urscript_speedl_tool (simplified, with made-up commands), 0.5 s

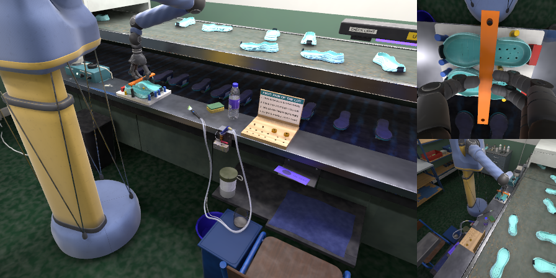R -441 703 1781, 3 100 0, -85 3 52, 21, tips 0 -24 159, 15 20 160, -15 20 160. Base. Camera 1562, 0 55 83, 100 -1 0

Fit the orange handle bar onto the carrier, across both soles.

speedl(in_tool([0.000, -0.001, 0.006, 0.00, 0.00, 0.00]), a=5)
rq_move(245)
set_thumb([0.000, 0.000, 0.000])
set_index([0.000, 0.000, 0.000])
set_middle([0.000, 0.000, 0.000])
set_base([0.000, 0.000, 0.000])
